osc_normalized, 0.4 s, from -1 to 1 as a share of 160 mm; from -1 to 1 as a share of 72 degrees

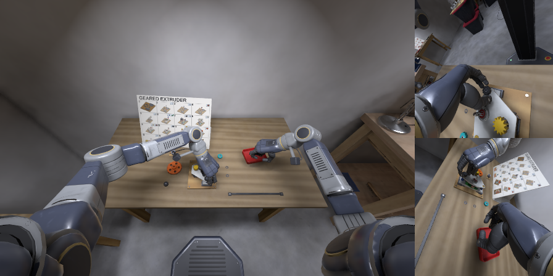R 481 -253 127, 0 0 -100, 34 94 0, 10, tips 17 29 107, 18 65 108, 6 43 74, -10 40 66, -21 39 60. L 413 1 73, 0 1 -100, 76 65 1, 26, tips 15 -25 125, 24 -67 125, 6 -66 126, -10 -43 56, -22 -42 51. Base. Head 0 50. Camera 112 -2 733, 64 0 -77, 0 -100 0

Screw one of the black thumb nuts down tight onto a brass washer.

[-0.001, 0.005, 0.001, 0.000, 0.000, 0.000, 0.80, 0.000, 0.000, 0.000, 0.000, 0.000, 0.000, 0.000, 0.000, 0.000, 0.000, 0.000, 0.000, 0.000, 0.000, 0.000, 0.001, -0.006, 0.006, 0.005, -0.001, 0.598, 0.33, 0.000, 0.000, 0.000, -0.001, -0.006, 0.000, 0.000, -0.009, 0.000, 0.001, 0.013, 0.042, 0.004, 0.012, 0.034, 0.000, 0.000, 0.000, 0.000, 0.000]
